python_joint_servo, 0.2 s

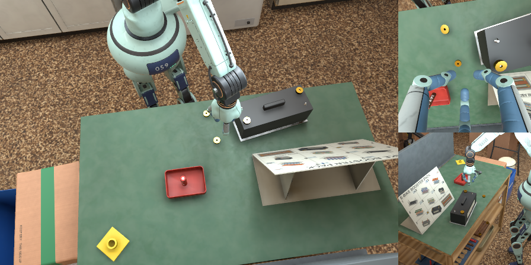R joints -4 30 102 0 44 -26, 500 35 146, 0 1 -100, 87 50 1, 39, tips 0 -27 146, 24 14 147, -24 14 147. Torso joints 321. Base. Camera 850 -241 1097, -35 18 -92, 51 86 -3
arm.servo_j([-0.067, 0.518, 1.784, 0.001, 0.768, -0.459])
arm.gripper.move(0.039)
arm.move_thumb(0.000, -0.027, 0.146)
arm.move_index(0.024, 0.014, 0.147)
arm.move_middle(-0.024, 0.014, 0.147)
torso.move(0.321)
base.move(0.000, 0.000, 0.000)

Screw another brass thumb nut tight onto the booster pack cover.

arm.servo_j([-0.025, 0.594, 1.808, -0.008, 0.666, -0.512])
arm.move_index(0.024, 0.014, 0.146)
